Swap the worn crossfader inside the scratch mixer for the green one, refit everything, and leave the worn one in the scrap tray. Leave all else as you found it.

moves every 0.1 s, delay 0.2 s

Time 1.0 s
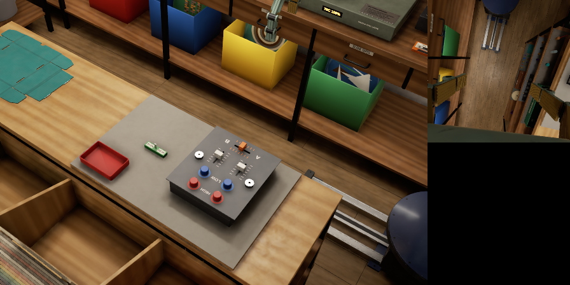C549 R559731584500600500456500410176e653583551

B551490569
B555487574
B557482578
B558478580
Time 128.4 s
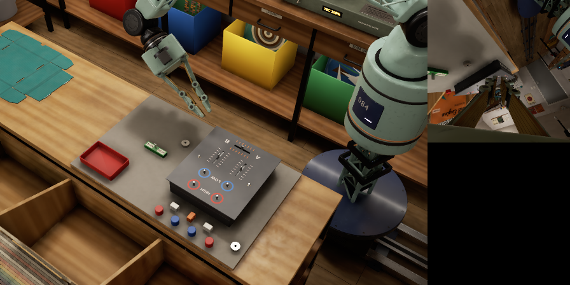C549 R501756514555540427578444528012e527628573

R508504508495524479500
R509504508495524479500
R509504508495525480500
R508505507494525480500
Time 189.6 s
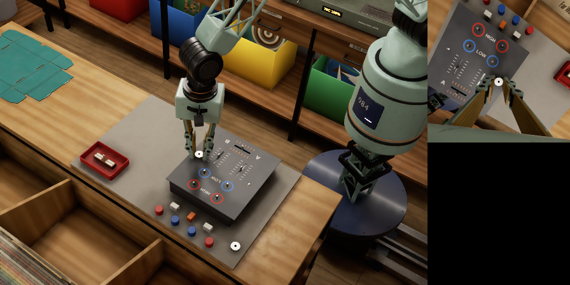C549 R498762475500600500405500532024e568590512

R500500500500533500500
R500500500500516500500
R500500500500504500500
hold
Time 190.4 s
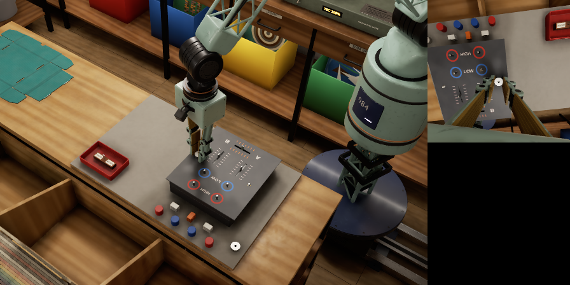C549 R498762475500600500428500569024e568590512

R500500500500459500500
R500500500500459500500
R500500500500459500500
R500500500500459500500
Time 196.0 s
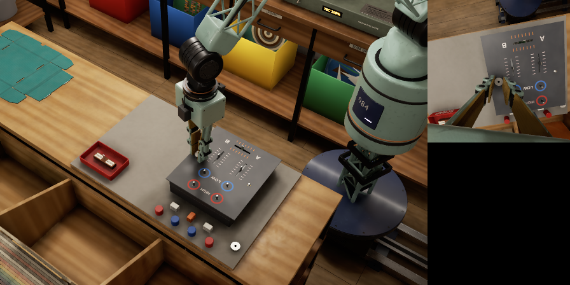C549 R498762475500600500548500412025e568590512

R500500500500540500500
R500500500500540500500
R500500500500541500500
R500500500500541500500
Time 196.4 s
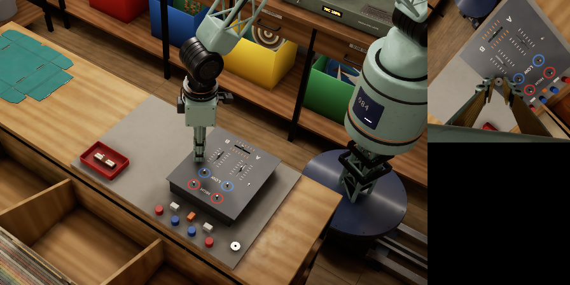C549 R498762475500600500488500401025e568590512

R500500500500541500500
R500500500500541500500
R500500500500540500500
R500500500500540500500
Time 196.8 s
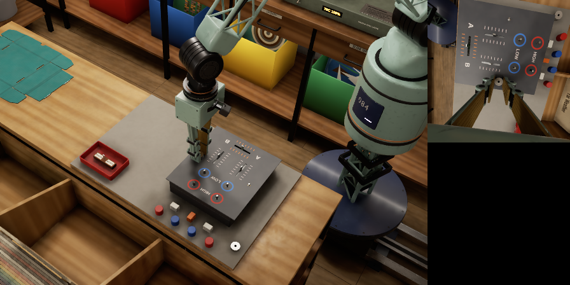C549 R498762475500600500432500426025e568590512

R500500500500541500500
R500500500500541500500
R500500500500541500500
R500500500500540500500
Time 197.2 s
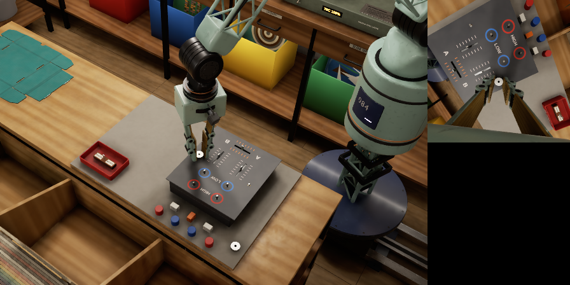C549 R498762475500600500401500486025e568590512

R500500500500540500500
R500500500500541500500
R500500500500541500500
R500500500500540500500
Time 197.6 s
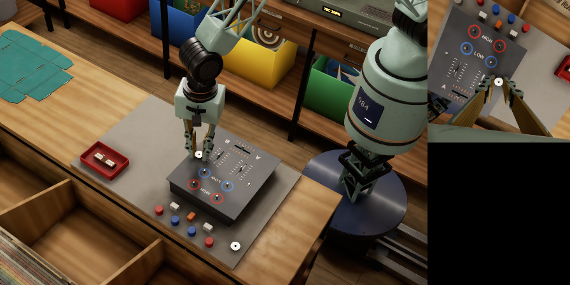C549 R498762475500600500408500539025e568590512

R500500500500533500500
R500500500500517500500
hold
hold
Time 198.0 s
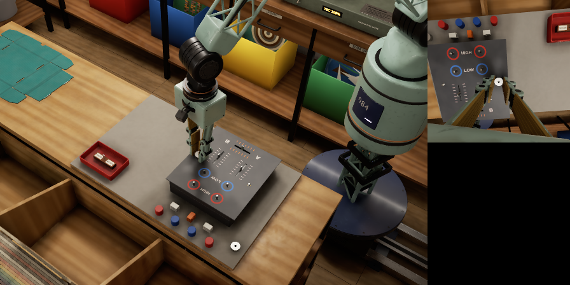C549 R498762475500600500435500576025e568590512

R500500500500483500510
R500500500500466500508
R500500500500460500500
R500500500500460500500
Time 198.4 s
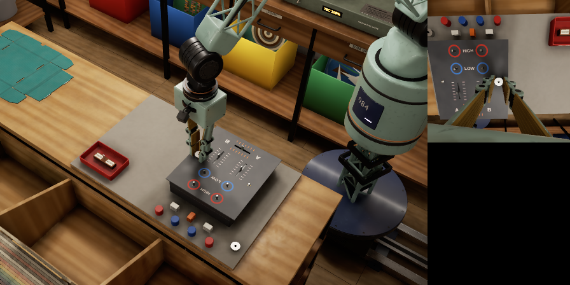C549 R498762475500600500418500557027e568590512

R500500500500460500500
R500500500500460500500
R500500500500460500500
R500500500500460500500
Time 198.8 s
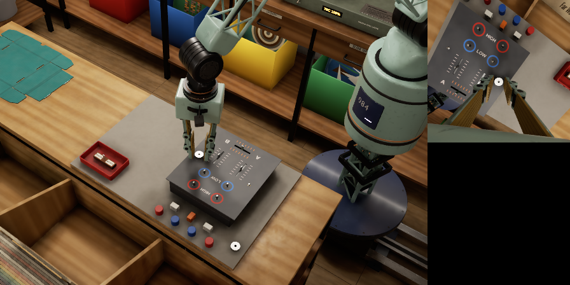C549 R498762475500600500400500500033e568590512

R500500500500460500500
R500500500500460500500
R500500500500460500500
R500500500500460500500
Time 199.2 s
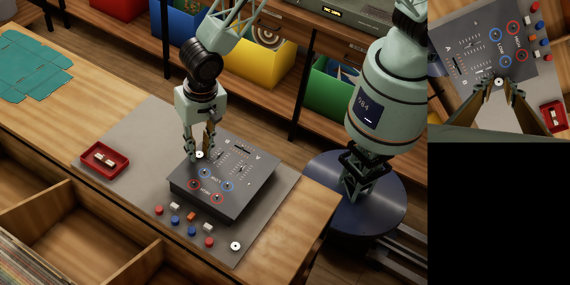C549 R498762475500600500422500437033e568590512

R500500500500460500500
R500500500500460500500
R500500500500460500500
R500500500500460500500
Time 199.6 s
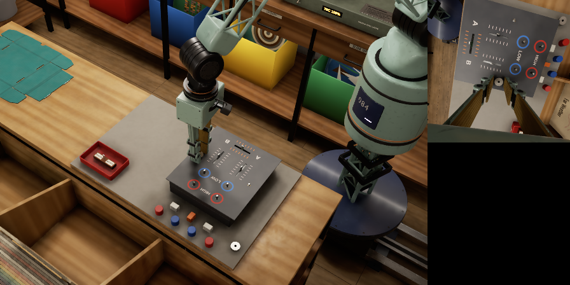C549 R498762475500600500465500406033e568590512

R500500500500461500500
R500500500500461500500
R500500500500460500500
R500500500500460500500
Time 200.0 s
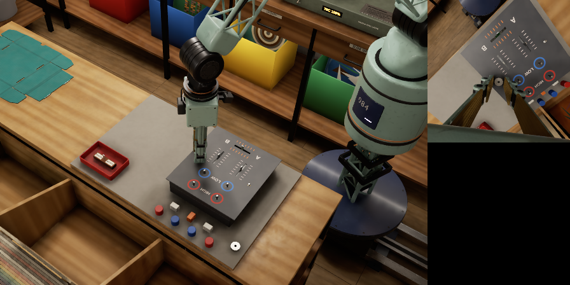C549 R498762475500600500524500403033e568590512

R500500500500460500500
R500500500500460500500
R500500500500460500500
R500500500500460500500
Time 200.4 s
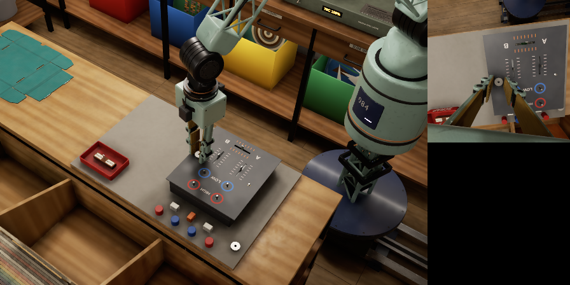C549 R498762475500600500576500435033e568590512

R500500500500460500500
R500500500500460500500
R500500500500460500500
R500500500500460500500
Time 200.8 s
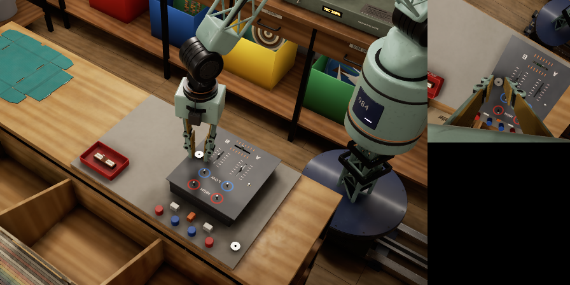C549 R498762475500600500599500490033e568590512

R500500500500460500500
R500500500500460500500
R500500500500463500467
R500500500500488500500
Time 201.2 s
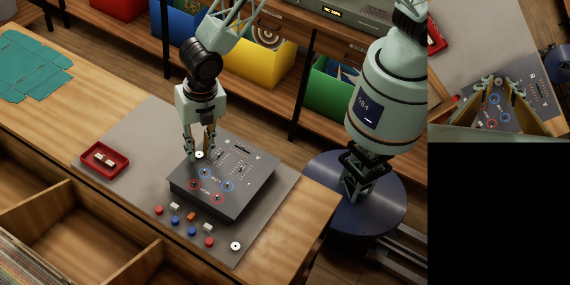C549 R498762475500600500584500555033e568590512

R500500500500519500500
R500500500500537500500
R500500500500541500500
R500500500500541500500
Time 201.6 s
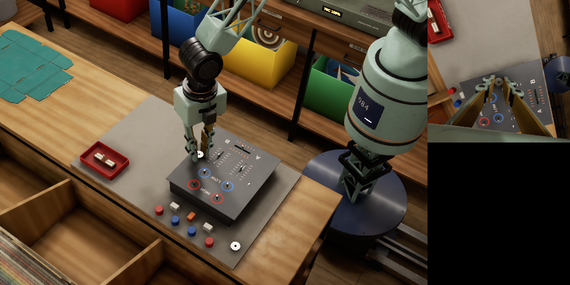C549 R498762475500600500593500537024e568590512

R500500500500540500500
R500500500500540500500
R500500500501540500500
R500500500501540500500
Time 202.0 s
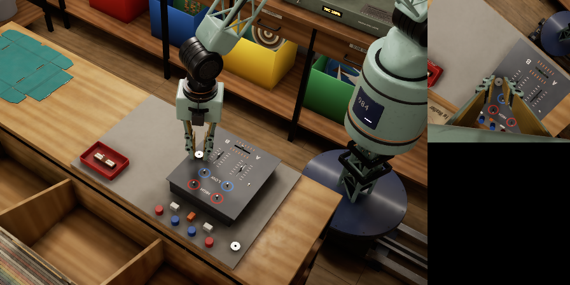C549 R498762475500600500597500476024e568590512

R500500500500540500500
R500500501499540500500
R500500501500540500500
R500500500500540500500
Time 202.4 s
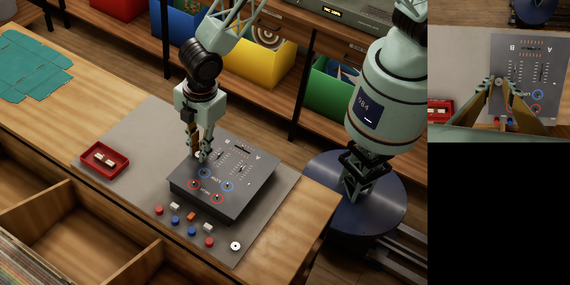C549 R498762475500600500566500425024e568590512

R500500500500540500500
R500500500500540500500
R500500500500540500500
R500500500500540500500
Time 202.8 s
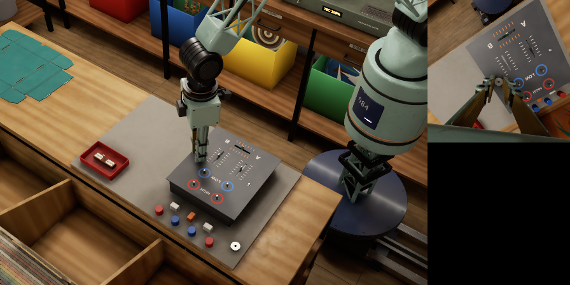C549 R498762475500600500512500401024e568590512

R500500500500540500500
R500500500500540500500
R500500500500540500500
R500500500500540500500
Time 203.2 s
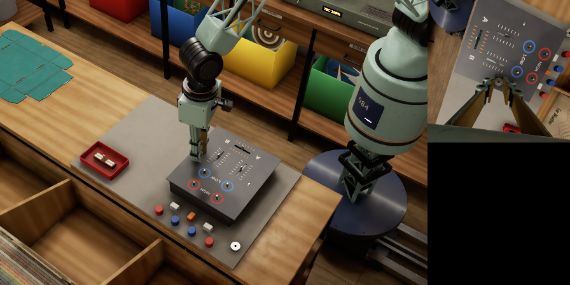C549 R498762475500600500446500416024e568590512

R500500500500540500500
R500500500500540500500
R500500500500535500500
R500500500500495500500
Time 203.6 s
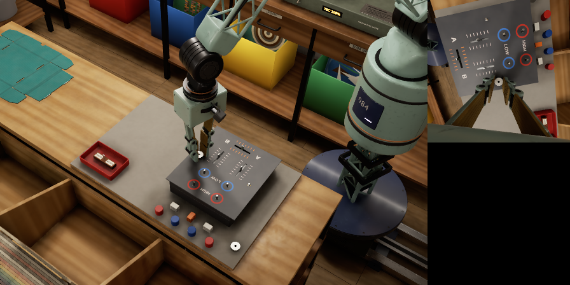C549 R498762475500600500411500454024e568590512

hold
hold
hold
hold
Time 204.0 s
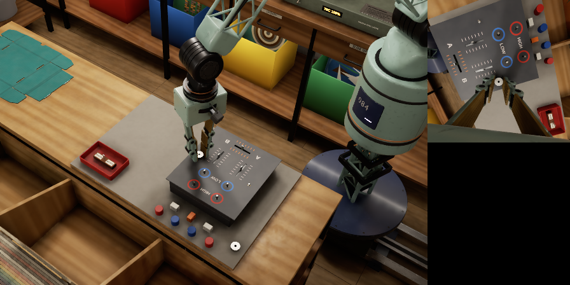C549 R498762475500600500413500451024e568590512

R500500500500499500512
hold
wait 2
R500498500500499500503
R501488497500496500500
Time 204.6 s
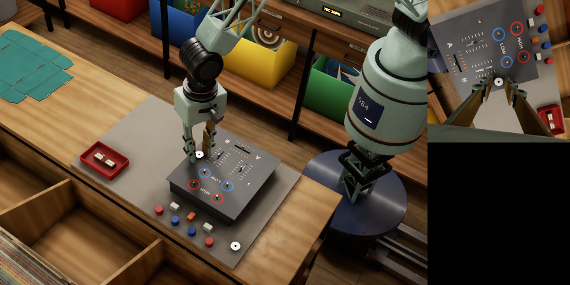C549 R498762475500600500413500450039e568590512

R503478492500491500500
R509480481500481500500
R513491471500470500500
R515499465501464500500
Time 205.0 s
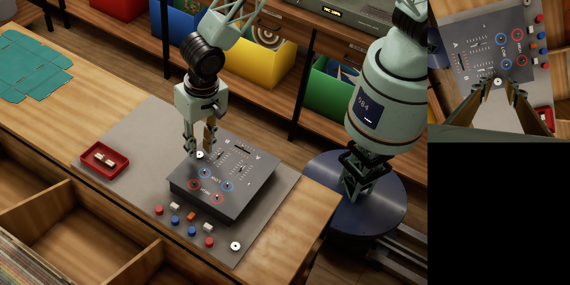C549 R500755469500600500426499433040e572586511

R515500464501463500500
R515500464500463499500
R514501465499463499500
R514501465499463499500
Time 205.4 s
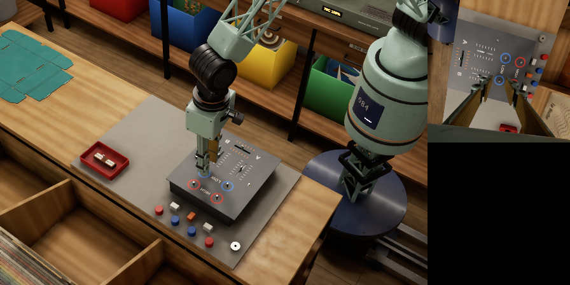C549 R507755453500600501473501404040e576588502

R515500465499464500500
R514500467499464500500
R513499471499463500500
R511500472499463499500
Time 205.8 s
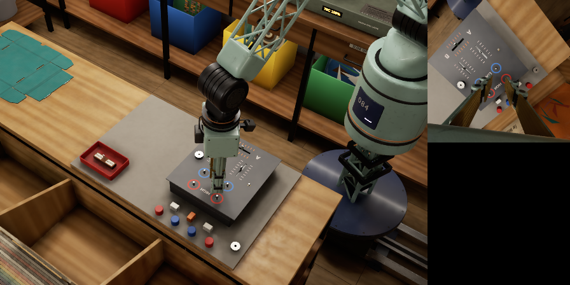C549 R512755440500600501521501402040e580590494

R511501473499464499500
R511501472499464499500
R512500472499463500500
R512500473499463500500
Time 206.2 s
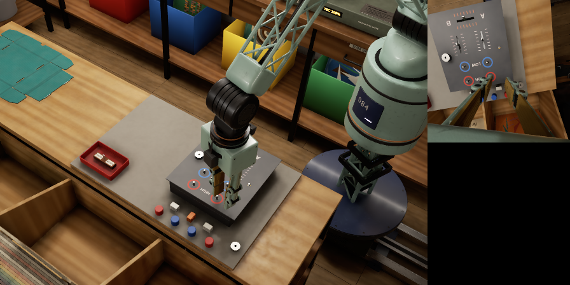C549 R517755427500600501575500434040e582593487

R511500473499464500500
R511502472499464500500
R512506473499464500500
R510520476499468500500
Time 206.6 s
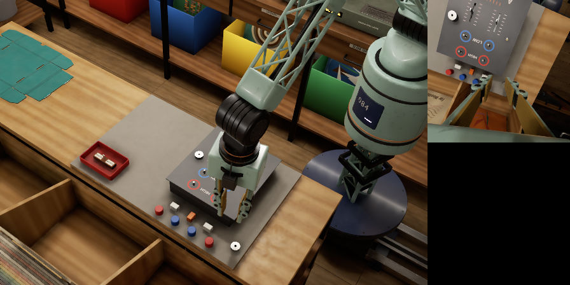C549 R522756415500600501599500483040e586595480

R508534480499474499500
R505538488499484499500
R502530495499493500500
R501516500
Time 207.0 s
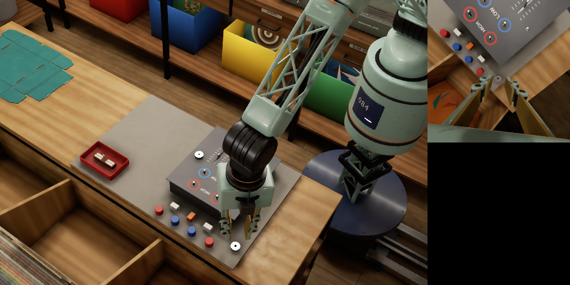C549 R525769408501600501599499516040e584604472

hold
hold
hold
R498507499
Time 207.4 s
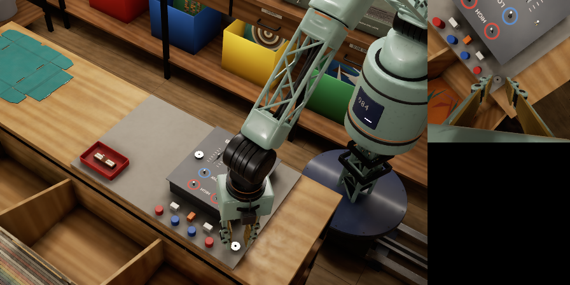C549 R525771408500600500599500517040e583606471

R497512499
R497514499
R499511500499500501460
R500505500499500501500
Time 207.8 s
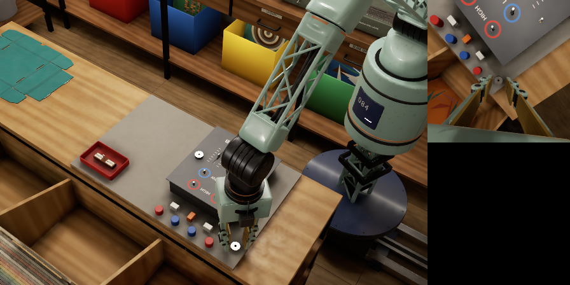C549 R524776407500600500599500517040e581609469

R500502500
hold
hold
hold
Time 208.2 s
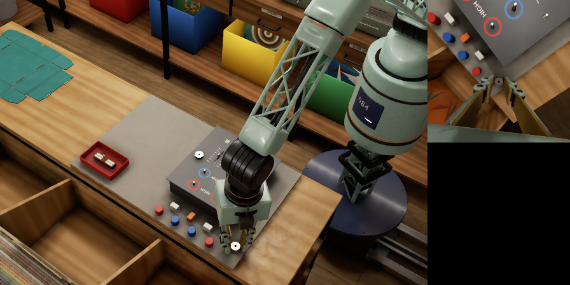C549 R524777407500600500599500517025e581609469

R500498500
R500487500
R500473501500498500500
R502460507500491500500
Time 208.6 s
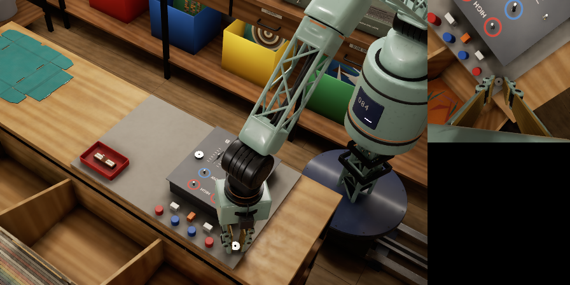C549 R524774407499600499599501517024e582608470

R503457513501483500500
R505467520501474499500
R505481524501468499500
R505494526501465499500
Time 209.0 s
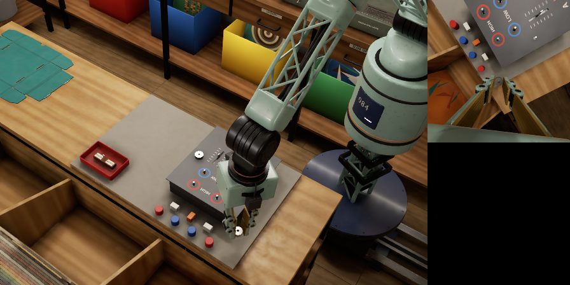C549 R526758414499600499589502546024e587596478

R506498527501465499500
R505500526501465500500
R506500526502464500500
R506500528502464500500
